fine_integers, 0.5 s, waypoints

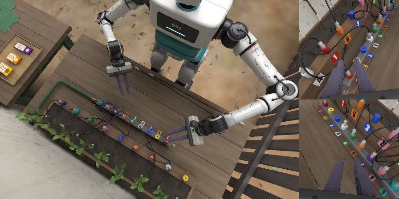R 476 -117 119, 55 48 -68, 73 -67 13, 24. L 568 223 159, 51 -52 -69, -79 -60 -13, 24. Base. Camera 632 154 1040, -20 -13 -97, -50 86 -2
47631,-11744,11879,-24408,-11593,-11303,2444,56790,22296,15938,23655,-12621,11020,2445,0,0,0

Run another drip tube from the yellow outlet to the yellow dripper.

40039,-13486,12272,-25968,-17115,-4989,2444,46977,31175,14696,24968,-18291,5042,2445,-3,3,3
